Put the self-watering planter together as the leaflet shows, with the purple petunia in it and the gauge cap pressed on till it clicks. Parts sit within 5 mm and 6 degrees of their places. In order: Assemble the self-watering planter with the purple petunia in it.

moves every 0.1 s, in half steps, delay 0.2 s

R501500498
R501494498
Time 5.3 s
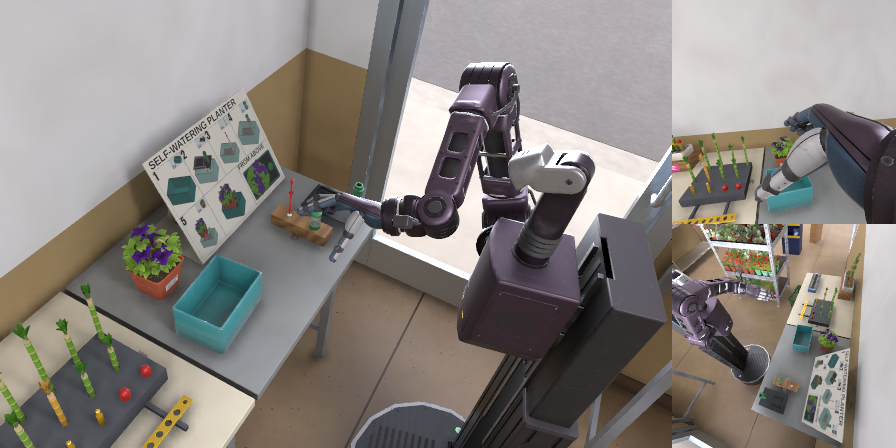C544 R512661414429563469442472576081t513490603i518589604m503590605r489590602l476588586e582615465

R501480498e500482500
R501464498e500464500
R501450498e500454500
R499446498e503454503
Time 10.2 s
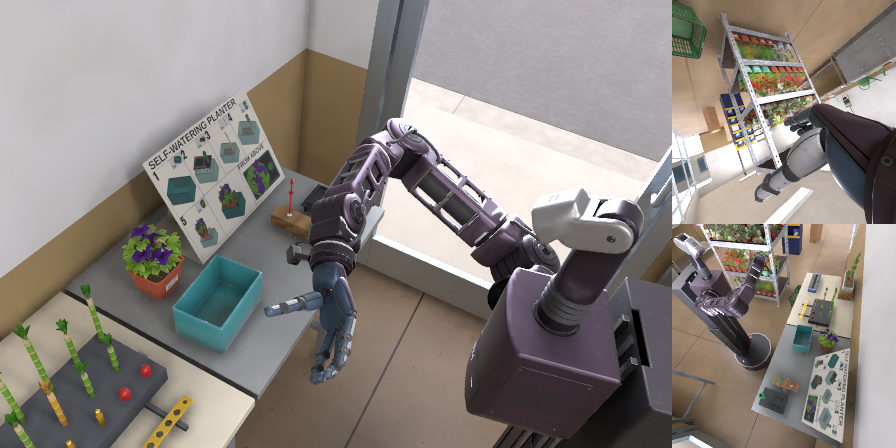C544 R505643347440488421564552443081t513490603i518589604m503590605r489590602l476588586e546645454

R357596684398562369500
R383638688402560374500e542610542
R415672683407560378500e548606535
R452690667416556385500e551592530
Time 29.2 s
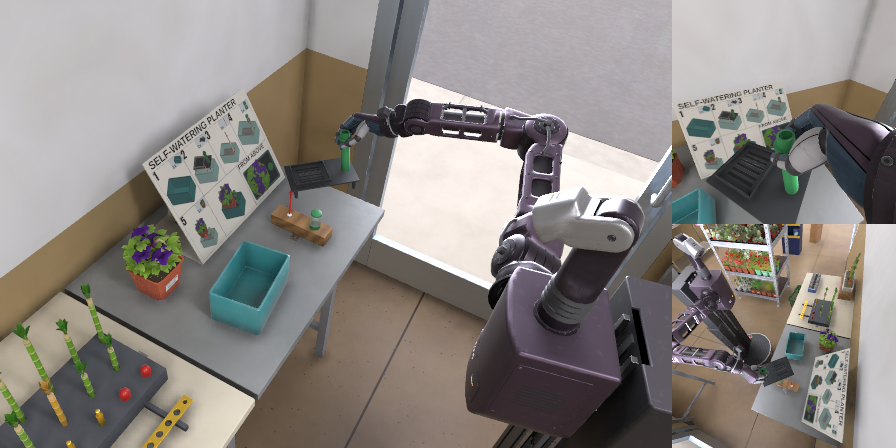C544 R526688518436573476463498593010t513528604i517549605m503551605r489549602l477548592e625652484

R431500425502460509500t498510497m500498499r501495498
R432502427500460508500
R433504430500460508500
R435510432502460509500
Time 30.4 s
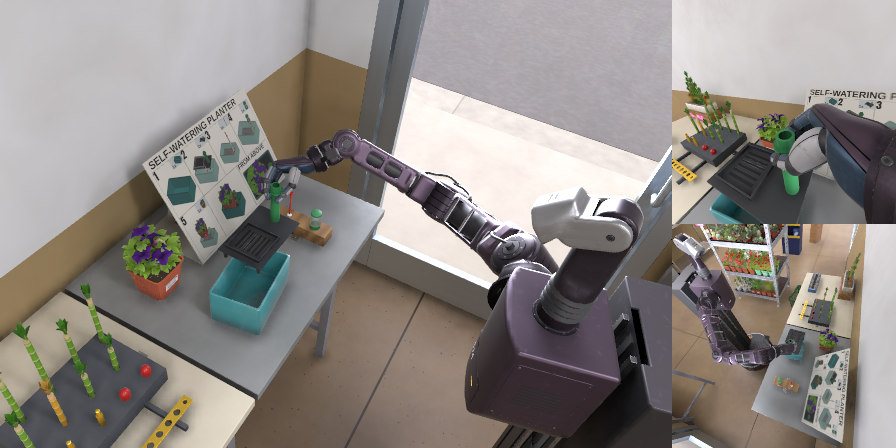C544 R488702477468565431406485530010t512528604i517549605m503551604r489549601l477548592e584698480

R493532489501492502500
R501516496
R502506499
hold
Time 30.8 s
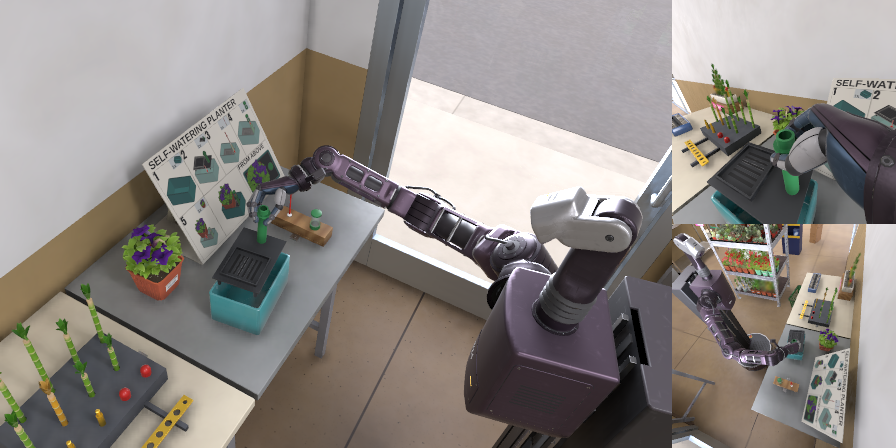C544 R483713472476565428403482516010t512528604i517549605m503551604r489549601l477548592e576703475

hold
hold
hold
hold
hold
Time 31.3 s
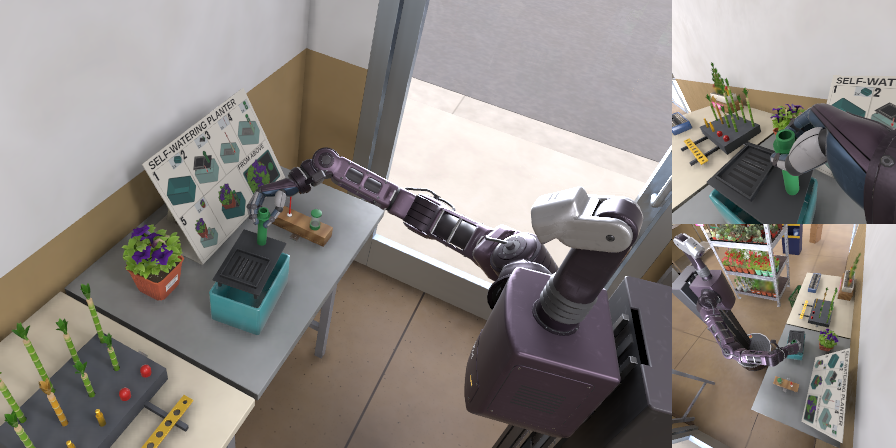C544 R483714472476565428403482516010t512528604i517549605m503551604r489549601l477548592e576703475

R503496497i500496499
R505496497
hold
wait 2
R502516494502502501500
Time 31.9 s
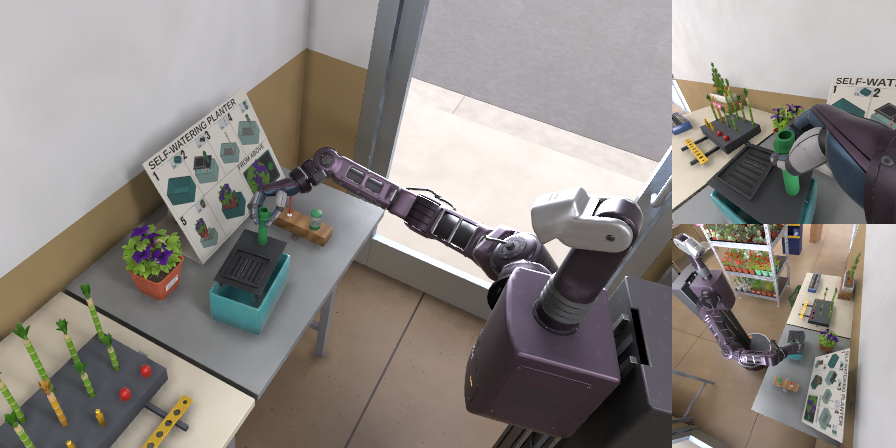C544 R484714472476565428403482516010t512528604i517550605m503551604r489549601l477548592e577703475

R503532490506504502500
R503536490
R504528493504502501500
R502520494
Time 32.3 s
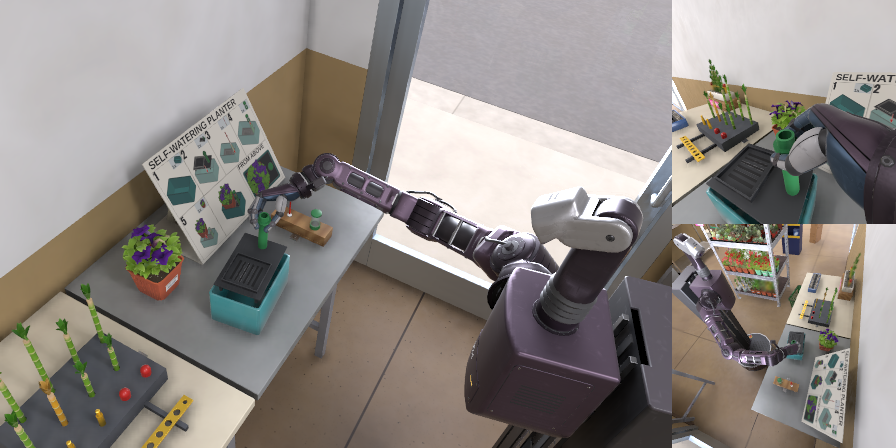C544 R484717472475566429403482517010t512528604i517550605m503551604r489549601l477548592e578705475

R502516492
R502516494498500499500
R501518498496500499500
R499522502495500496500
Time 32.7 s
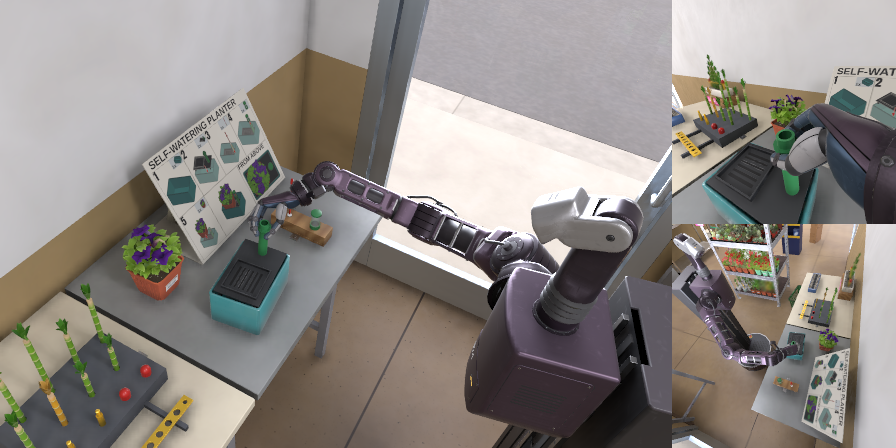C544 R484723471474567430403481518010t512528604i517550605m503551604r489549601l477548592e579707474

R499528504493500496500
R497534503495500496500
R498540501497500497500
R500544500498500499500
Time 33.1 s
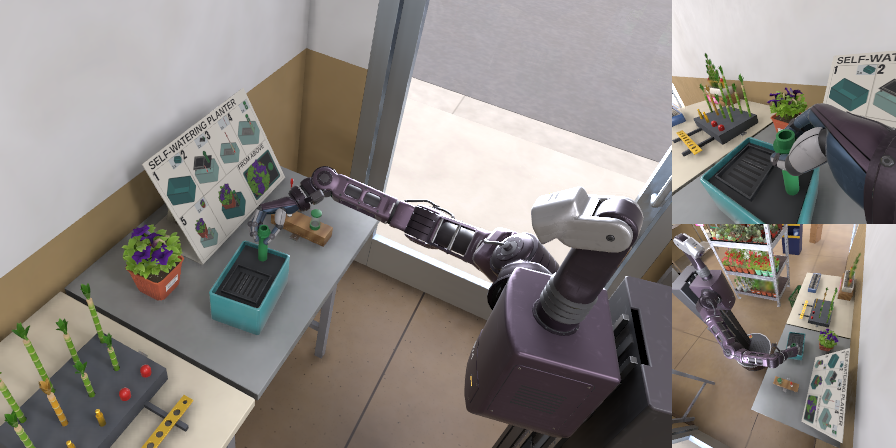C544 R484727471475565428403484518010t512528604i517550605m503551604r489549601l477548592e578709472

R501548498
R501538498
R501524496t498508498i500496499r501496499
R502510499t499503500i500499500m500499500r500499500
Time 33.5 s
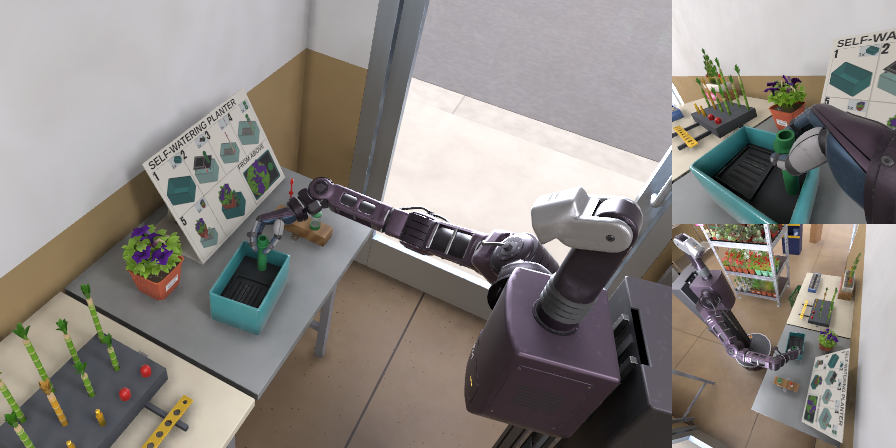C544 R483737472476563426403485519010t512528604i517550605m503551604r489549601l477548592e575711469

Rt500499500i500501500m500501500r500501500l499501500
Rt500497500i500503500m500503500r500503500l498503500
R501502496t500496500i500505500m500506500r500505500l497505500
Rt500493500i500509500m500506501r500510500l497511500
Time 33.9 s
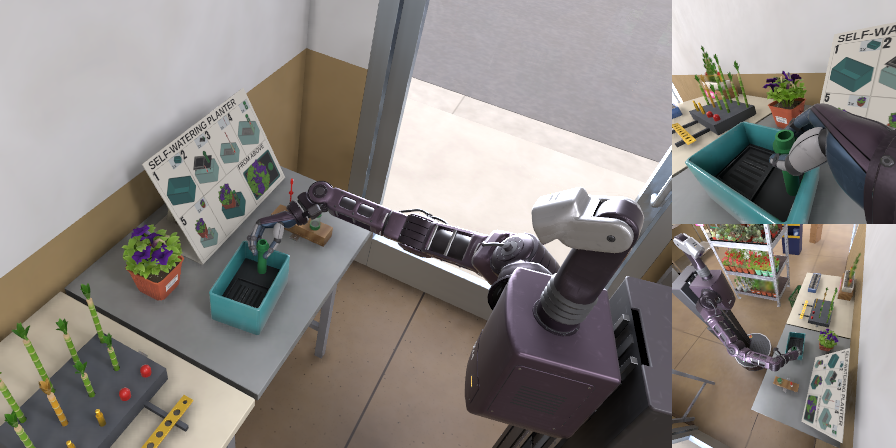C544 R483740472476564427403485519013t513526604i517551605m503551604r489550602l479549592e574712468

Rt500494500i500507500m500505501r500508500l497511500
Rt500496500i500504500l497511500
Rt500499500m500502500l498510499
Rl499508499
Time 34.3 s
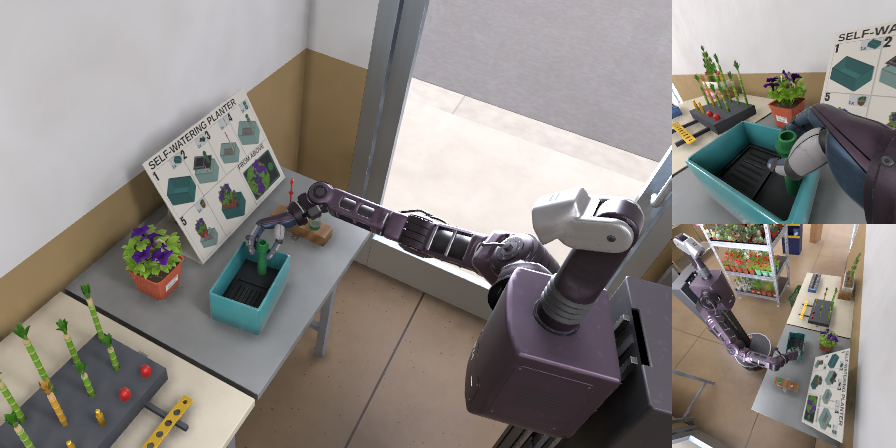C544 R483740472476564427403485519026t512520604i517559605m503558605r489559602l477559592e574712468

R502496501t500495500i500505500m500506500r500505500l500510498
R506488514t500493500i500507500m500507500r500507500l501508499
R512476531t500495500i500505500m500505500r500505500l500503500
R514458542t500495500i500505500m500505500r500505500l500499501
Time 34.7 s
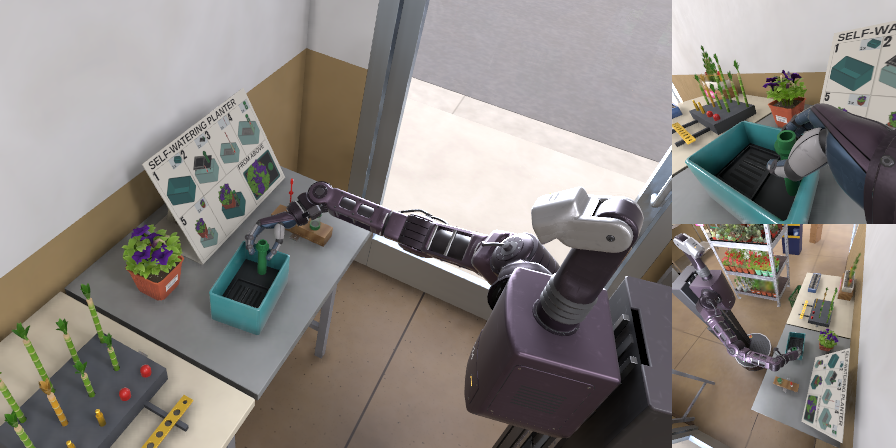C544 R483740472476564427403485519032t512517604i517561605m503562605r489562602l477570590e574712468

R515444546m500503500
R514446538l500498501
R513458527
R507478512
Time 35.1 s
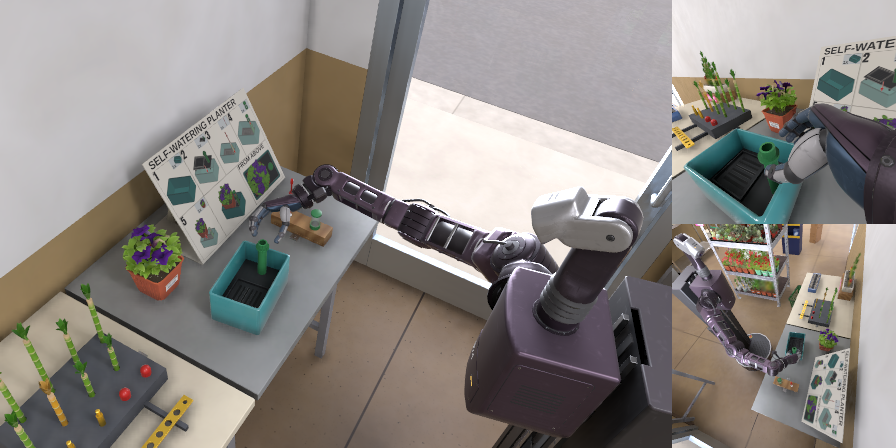C544 R486733480476564427403485519042t512512604i517567605m503567605r489568602l477571591e573707471

R503490503
hold
hold
hold
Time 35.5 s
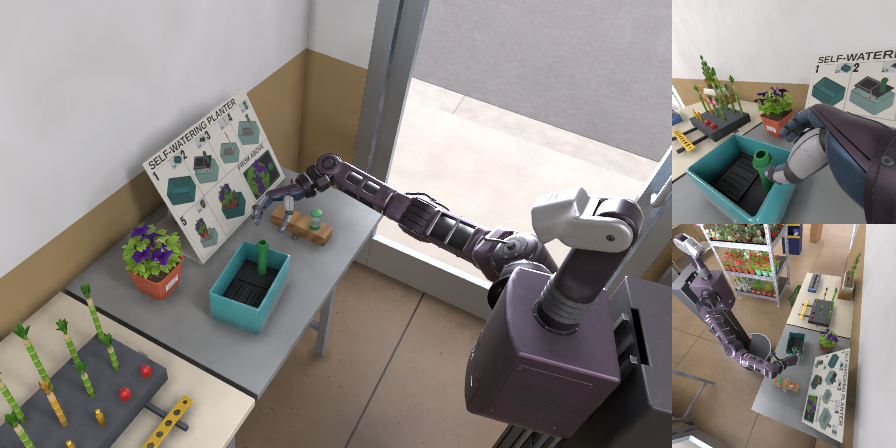C544 R487728484476563427403485519044t512511604i517568605m503568605r489568602l477570592e573704473

Ri500501500m500499500
Rt500495501i499506501m500492498r500495499l500499500
Rt500487501i497514501m501475482r501479490l502486499
Rt501482500i496518499m502470466r502469474l505467486
Rt500483498i496515497m502480466r502471462l505464468
Rt501490498m501492477r502485464l503478461
Ri499503499m500498488l500494474
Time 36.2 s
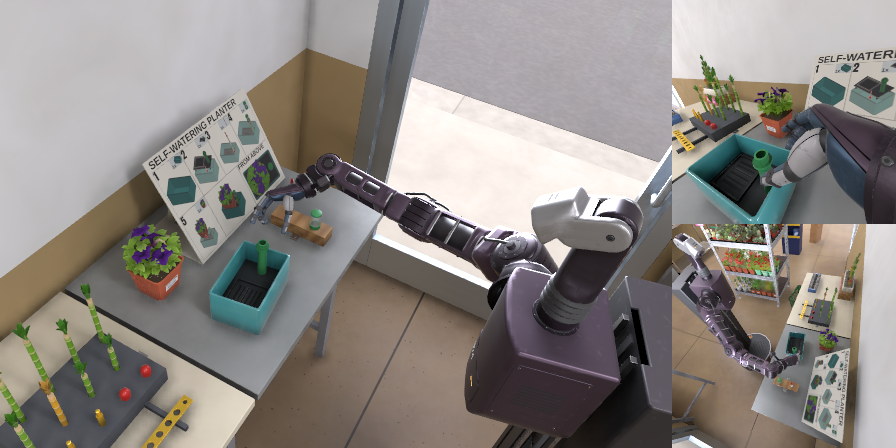C544 R487728484476564427403485519051t512500606i515581606m504544589r490548592l479555590e573704473

Rm500499493l500502489
Rr500500497l500500496
R505492506501504498500t500508500i500492499l501500497
R512482522501514496500t500511496i500488496
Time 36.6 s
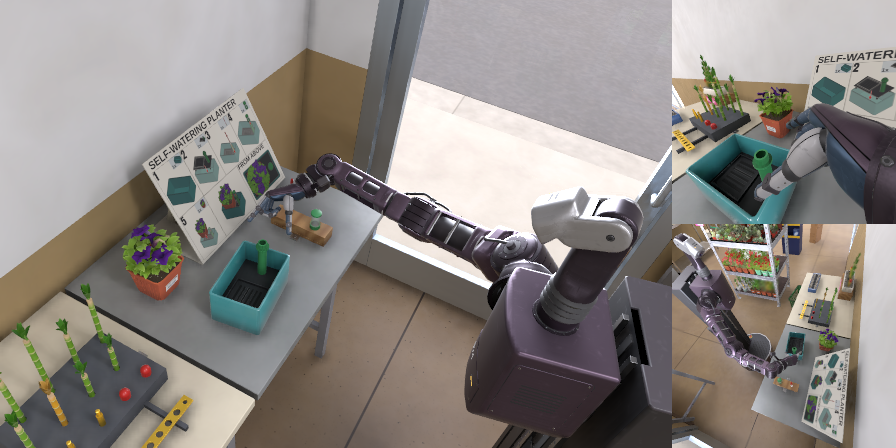C544 R487728484476564427403485519060t513490603i513588604m505536564r492534557l482533553e573704473

R522472544500524494500t500512494i500488493e542488525
R532466562500532492500t499513487i500488487e553480531
R535466571500536492500t500512489i500490490
R534470573502538492500t500511492i501490494
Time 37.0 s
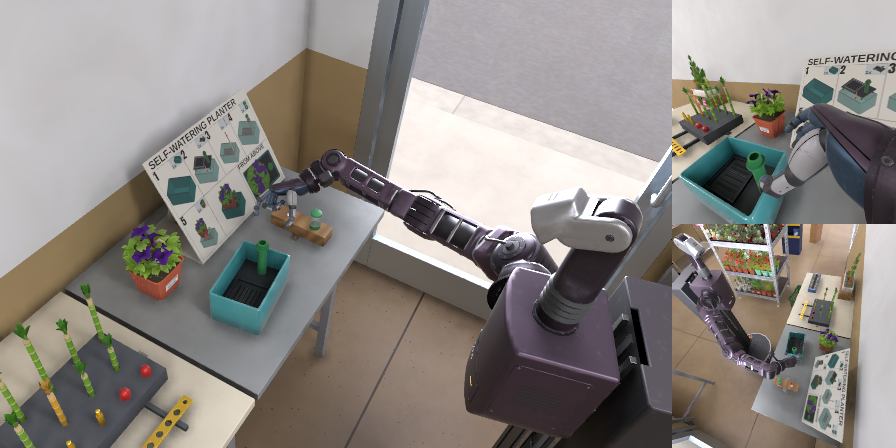C544 R489725489471564429405487527043t513501601i513576601m505537562r492533555l482533550e578703476

R536480576503538490500t501509497i501490499
R535488577501538490500t501505499i501495500
R536494580501538490500i501495500
R536498580501538490500t500501500i500496500
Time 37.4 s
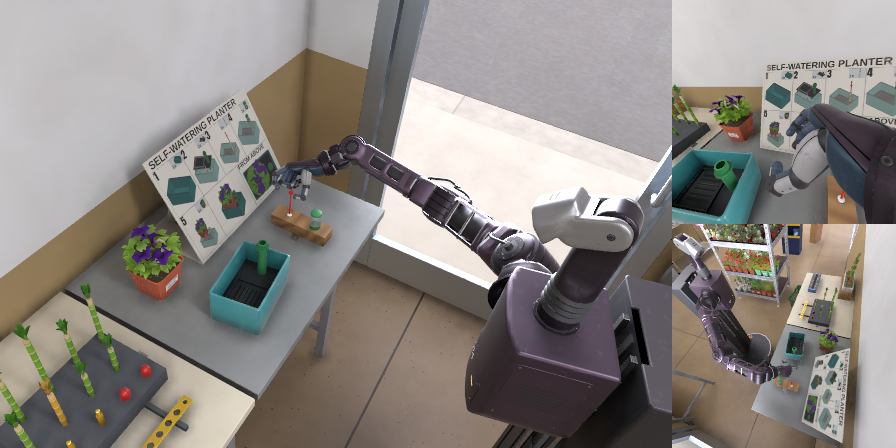C544 R495720502459567438413492548026t513513591i513565591m505537562r492533555l482533550e588699481

R536500580503538490500t500501500
R535500579503538490500t500502500i500498500
R531498570502534492500t500504500
R523498555502528494500t500505499i501494498r500500499
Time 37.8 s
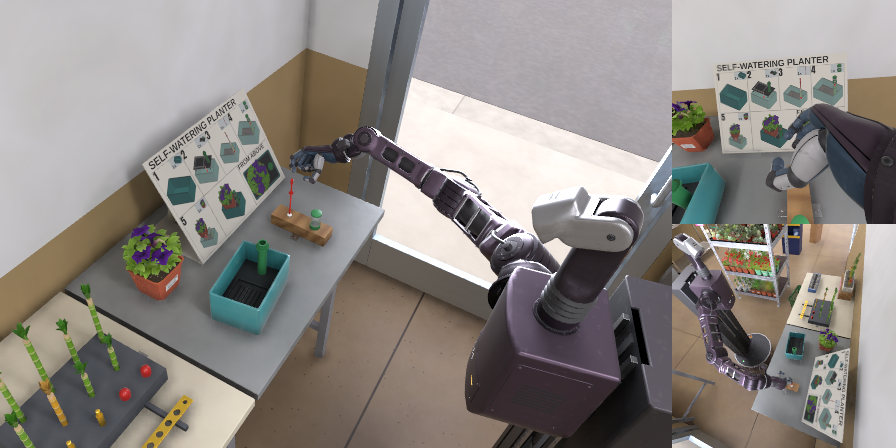C544 R502719520449570450428498570018t514517590i514558592m505537562r492533555l482533550e593695483

R515498534501518496500t500503500i500500499r500501500
Rt501505499i501495498m500500499r500500499l500500499
R502498501501502498500t500500501i499503501m500500501r500500501l500500501
Rl500500501
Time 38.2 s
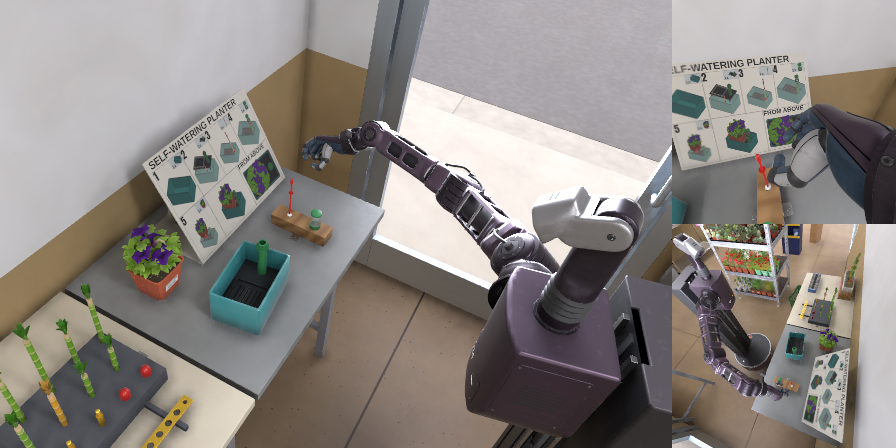C544 R507719534443573463445500584012t514521590i515555591m505537562r492533555l482533550e594692484

Rm500500501l500500501
Rt500499500
Rl500500499
R501498496
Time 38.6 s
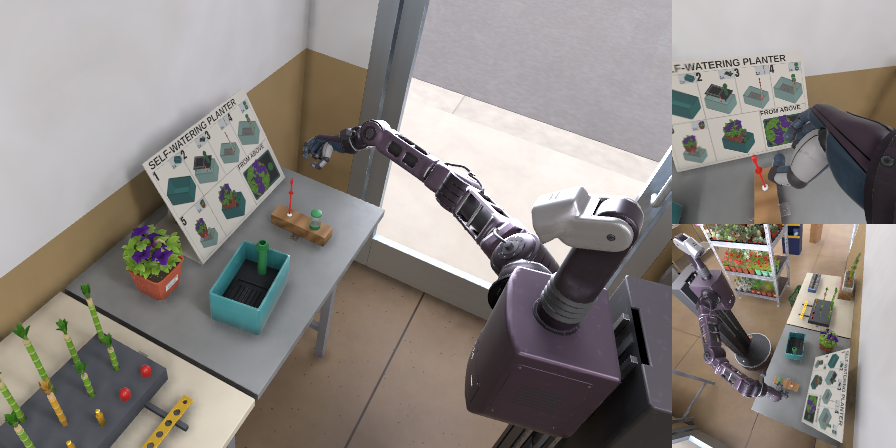C544 R508719535443574464447501585012t514522591i514557591m505536563r492534556l482533551e594692484

hold
R499500496
R492510491
R482520484
R473532477
R466538473t500501500i500499500
R468538476
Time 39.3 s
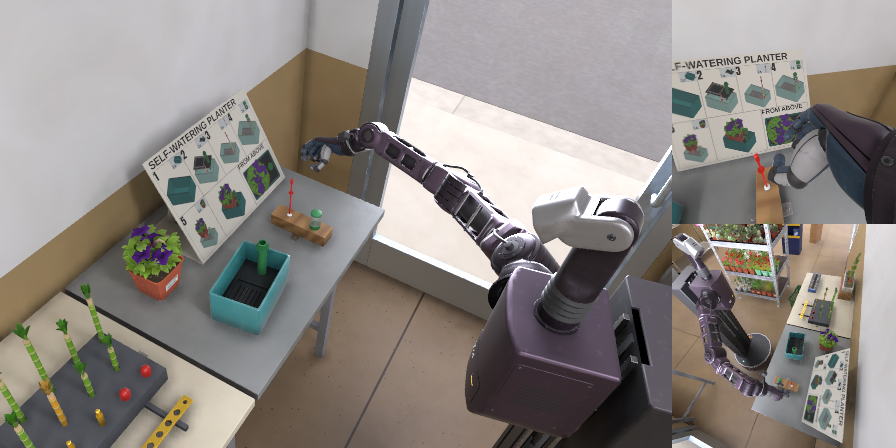C544 R507721534443574464447501585013t514522590i514557592m505537563r492534556l482533550e593693484

R471534477
R479526481t500502499i500498499m500500499r500500499l500500499
R484518485t501500500i500499500m500500499l501500500
R490508491t500501500i500498500
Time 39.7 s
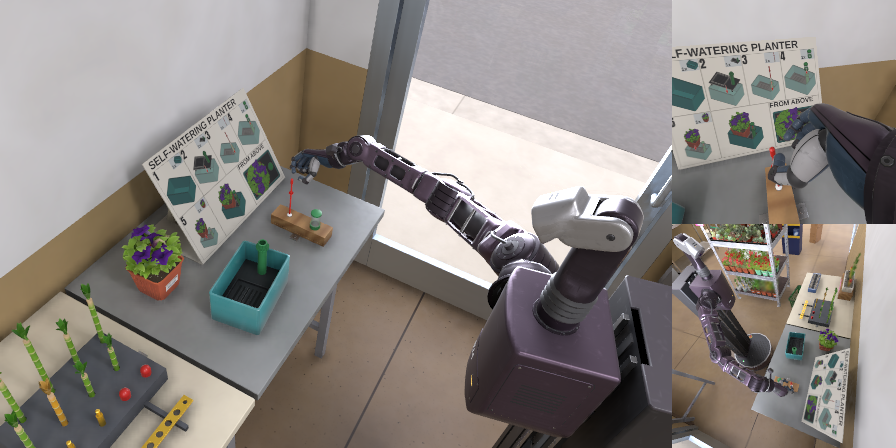C544 R500729530443574464446501584012t514522590i514557592m505536563r492534556l482533550e588697481

Ri500499500m500500498r500501498l500500499
Ri500500501m500500501r500500501l500500501
Rt500504500i500495500r500500501
Rt500504500l500500501
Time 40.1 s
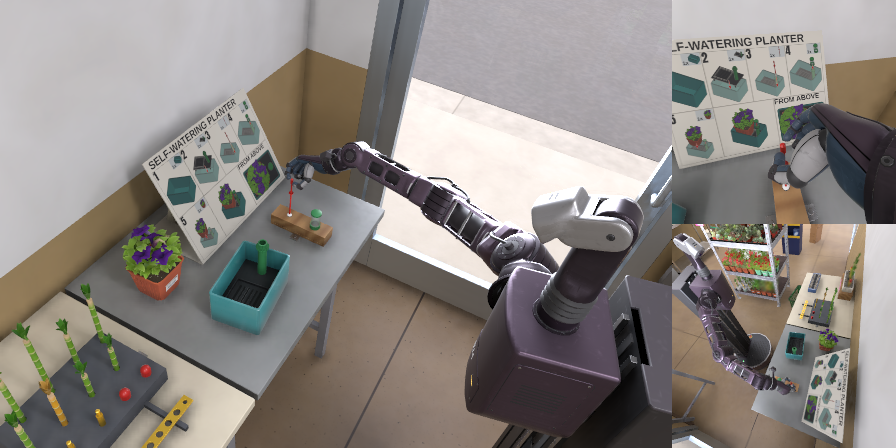C544 R497732528443574464447501585010t514524590i514555591m505536561r492534554l482533549e586698480

Rt500504500i501494500
Ri501495500
Rt500502500i501495500
Ri500495500
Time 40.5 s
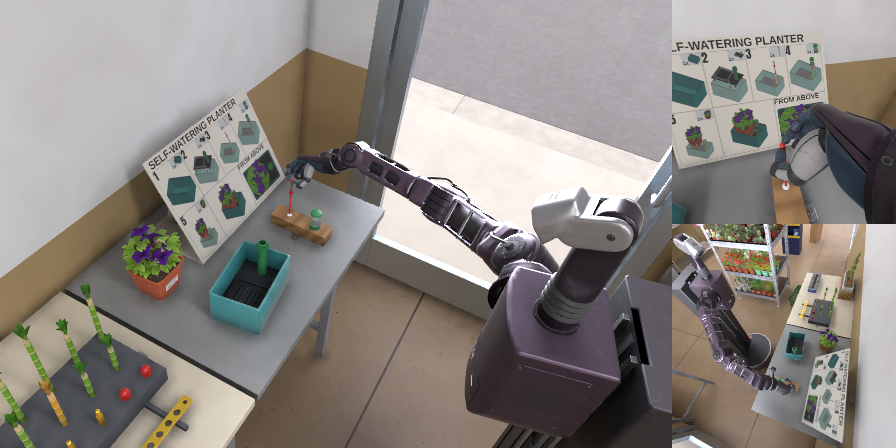C544 R497732528443574464447501585003t514527590i515550592m505536562r492534556l482533550e586698480

Rt500497500i500495499
Rt500500499i500498499m500500499r500500499
Rm500500498r500500498l500500499
Rt500504499i500499499l500500498
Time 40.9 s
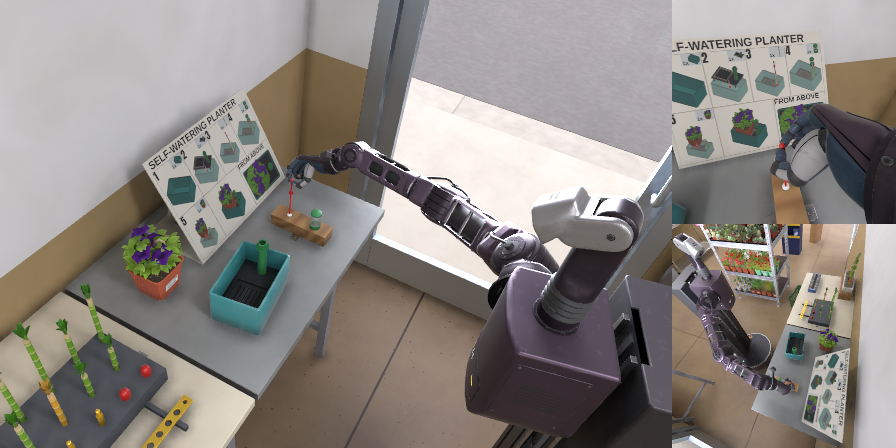C544 R497732528443574464447500585001t514527591i516545592m505536563r492534556l482533550e586698480

Rm500500498r500500498
R501488496
R501476496
R502462499m500500499r500501499l500500499e507480511
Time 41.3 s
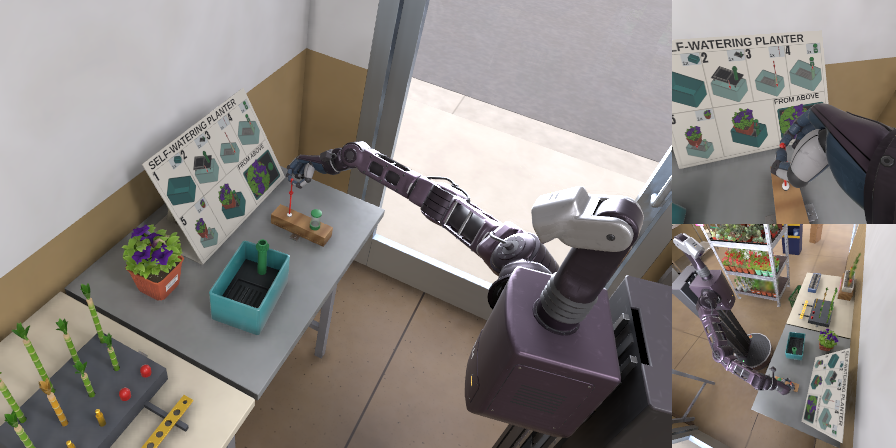C544 R497732528443574464447501585000t514528590i516545592m505536561r492534554l482533549e586698480

R501454498
R501454498
R501462496
R501478496
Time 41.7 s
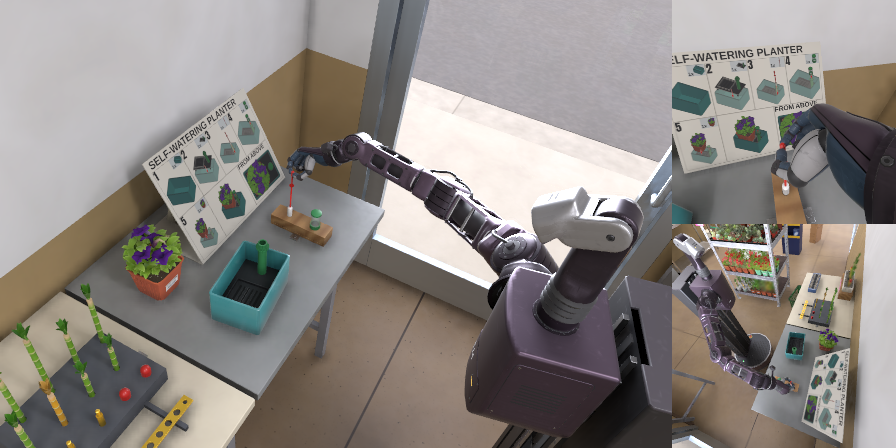C544 R497724528443574464447500585000t514528590i516545592m505536559r492534552l482533548e588695482

hold
hold
hold
hold
